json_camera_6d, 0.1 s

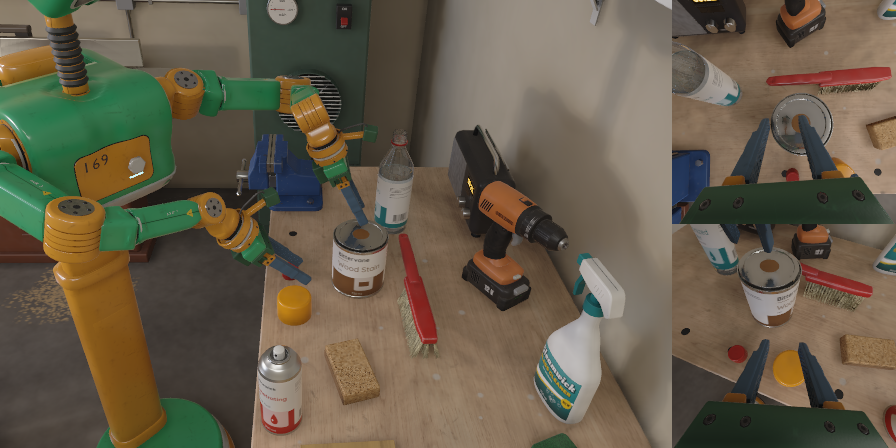R -67 83 1049, 63 46 63, 34 57 -75, 42. L 47 -25 1099, 40 71 58, 9 60 -80, 42. Camera 1665, 3 -80 -59
{"right": {"position": [-0.067, 0.083, 1.049], "rotation": [0.703, -0.681, -0.204, 0.337, 0.572, -0.748], "gripper": 0.042}, "left": {"position": [0.047, -0.025, 1.099], "rotation": [0.914, -0.366, -0.174, 0.089, 0.599, -0.796], "gripper": 0.042}}

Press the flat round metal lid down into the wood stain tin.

{"right": {"position": [-0.080, 0.098, 1.044], "rotation": [0.785, -0.606, -0.126, 0.320, 0.572, -0.755], "gripper": 0.042}, "left": {"position": [0.050, -0.014, 1.087], "rotation": [0.916, -0.291, -0.276, -0.055, 0.592, -0.804], "gripper": 0.042}}
